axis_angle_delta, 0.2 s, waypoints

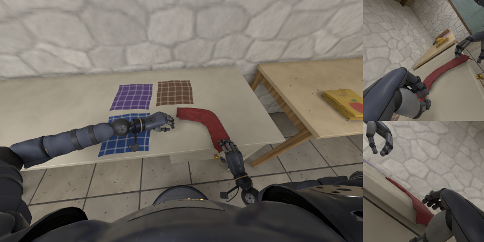R 337 -230 795, 77 13 -63, 62 10 78, 81, tips 15 -1 125, 21 95 125, 4 95 125, -13 95 122, -28 96 106. L 445 23 878, 17 -50 -85, -29 80 -53, 8, tips 15 -35 124, 21 -58 125, 4 -58 125, -12 -59 122, -28 -61 109. Base. Head -5 55. Camera 122 -6 1394, 57 -5 -82, -9 -100 0

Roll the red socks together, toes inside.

right position: 1.5 -0.3 0.1; rotation: 0.21 -0.98 0.01 3.5; gripper: 6.5; thumb: 0.1 1.3 0.0; index: 0.0 -1.0 0.0; middle: 0.0 -0.5 0.0; ring: 0.0 -0.8 0.0; little: 0.1 -0.7 0.3
left position: 0.0 0.0 0.0; rotation: 0.03 -0.01 1.00 0.5; thumb: 0.0 0.0 0.0; middle: 0.0 0.0 0.0; little: 0.0 0.0 0.0
base: 0.0 0.0 0.1
head: 0.3 0.0
